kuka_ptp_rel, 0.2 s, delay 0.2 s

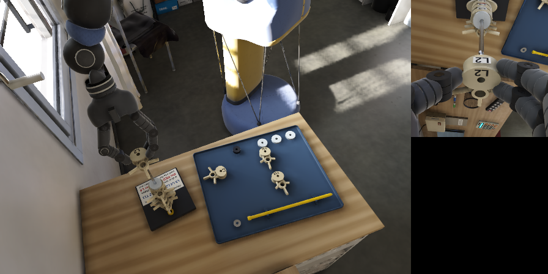R joints 40 130 -49 86 -67 31 2, 309 -1036 360, 32 -13 -94, 38 93 0, 36, tips 0 -30 176, 15 28 178, -15 28 178. Torso joints 504. Base. Camera 742 -1154 935, -46 37 -81, 74 67 -11

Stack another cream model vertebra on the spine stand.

PTP_REL {A1 0.32, A2 -0.14, A3 -0.42, A4 0.25, A5 0.26, A6 -0.31, A7 0.13}
GRIP(20.8)
